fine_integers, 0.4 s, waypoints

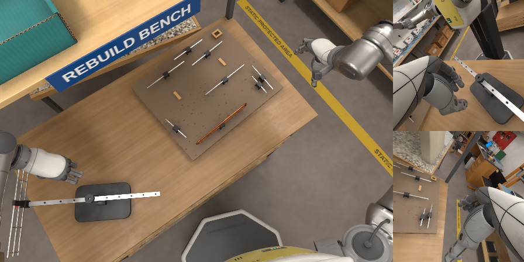R 632 -296 276, 0 0 -100, 100 0 0, 104, tips 9 -10 133, 25 112 135, 7 113 135, -11 113 131. L 470 495 225, -2 -3 -100, 38 92 -3, 25, tips 15 -30 134, 26 -71 135, 7 -71 136, -11 -44 71. Base. Camera 252 154 1098, 29 -7 -95, -23 -97 0
63222,-29637,27561,-22211,-22206,45,10370,876,-996,13308,2489,11224,13492,652,11268,13535,-1138,11308,13135,47030,49525,22464,-6106,-30706,492,2548,1507,-2957,13448,2566,-7108,13503,705,-7143,13556,-1084,-4368,7131,0,0,0

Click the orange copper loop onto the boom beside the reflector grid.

63231,-29670,27542,-22208,-22204,35,10370,877,-993,13308,2491,11221,13493,654,11266,13535,-1140,11305,13136,50129,35186,18764,-9074,-29954,519,2548,1518,-2972,13462,2611,-7075,13508,667,-7150,13482,-1084,-4368,7142,-2,9,-1
